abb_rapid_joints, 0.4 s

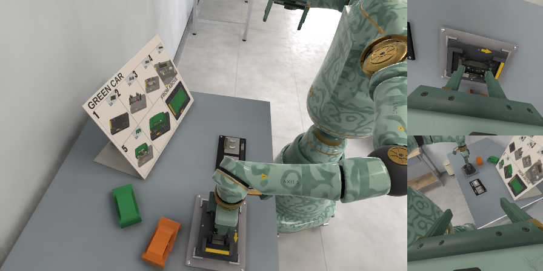R joints 63 42 -36 141 -115 86 -19, 330 -41 334, 12 81 -57, 99 -14 1, 110. L joints 47 85 -56 82 115 -89 29, 375 598 76, -1 -1 -100, -12 99 0, 50. Torso joints 358. Base. Camera 390 909 746, 12 -65 -75, -97 -25 6
T_ROB_R: MoveAbsJ [63.1,41.9,-36.3,140.7,-114.6,86.0,-18.6], vmax, fine, tool0;
T_ROB_R: g_MoveTo 110.0;
T_ROB_L: MoveAbsJ [46.8,85.5,-56.1,82.4,115.1,-89.3,29.2], vmax, fine, tool0;
T_ROB_L: g_MoveTo 49.8;
Set_torso [358.5];
Set_base [0.0,0.0,0.0];

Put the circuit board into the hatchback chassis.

T_ROB_L: MoveAbsJ [45.1,84.1,-56.9,80.9,113.4,-86.0,28.0], vmax, fine, tool0;
T_ROB_L: g_MoveTo 40.2;
